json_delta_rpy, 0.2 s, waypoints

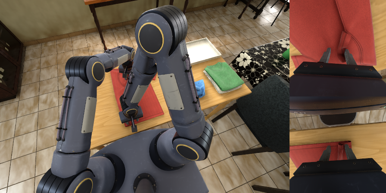R 271 -31 26, 0 3 -100, 0 100 3, 46. L 558 -100 24, 2 2 -100, 53 85 3, 46. Base. Camera 35 -22 726, 45 -16 -88, -33 -94 0

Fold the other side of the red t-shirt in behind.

{"right": {"position": {"x": -0.5, "y": -10.3, "z": -0.4}, "rotation": {"roll": -0.6, "pitch": 0.0, "yaw": 0.0}, "grip": 0.45}, "left": {"position": {"x": -6.3, "y": -9.4, "z": 0.1}, "rotation": {"roll": -0.2, "pitch": 0.6, "yaw": 0.0}, "grip": 0.45}}
